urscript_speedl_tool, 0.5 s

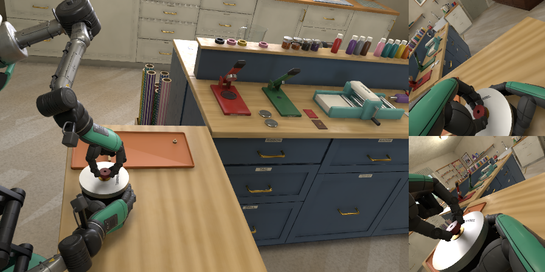R -138 693 690, -42 26 87, 90 -1 44, 96, tips 15 -13 122, 20 109 122, 4 108 126, -13 107 122, -28 101 103. L -139 626 697, -1 100 0, -94 -1 -35, 18, tips 17 -28 124, 23 -61 126, 6 -62 124, -10 -41 58, -21 -40 53. Camera 1622, 10 56 82, 98 -17 0

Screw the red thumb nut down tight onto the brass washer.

speedl(in_tool([0.000, 0.000, 0.000, 0.00, 0.00, 0.00]), a=5) # right
rq_move(12) # right
set_thumb([0.000, 0.000, 0.000]) # right
set_index([0.000, 0.000, 0.000]) # right
set_middle([0.000, 0.000, 0.000]) # right
set_ring([0.000, 0.000, 0.000]) # right
set_little([0.000, 0.000, 0.000]) # right
speedl(in_tool([0.004, 0.003, -0.001, 0.00, -0.01, 1.88]), a=5) # left
rq_move(251) # left
set_thumb([-0.003, -0.005, -0.002]) # left
set_index([0.000, 0.000, 0.000]) # left
set_middle([0.000, 0.000, 0.000]) # left
set_ring([-0.002, -0.002, -0.004]) # left
set_little([-0.001, -0.003, -0.003]) # left
